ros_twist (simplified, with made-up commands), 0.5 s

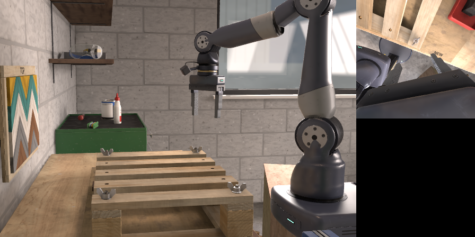R 331 -227 258, 1 -1 -100, 63 -77 1, 80. Base. Camera 634 1035 403, -16 -98 -13, -99 17 1

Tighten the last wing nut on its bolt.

twist: {linear: {x: -0.038, y: -0.012, z: 0.007}, angular: {x: 0.00, y: 0.00, z: 0.00}}
gripper: {position: 0.080}
cmd_vel: {linear: {x: 0.000, y: 0.000}, angular: {z: 0.000}}
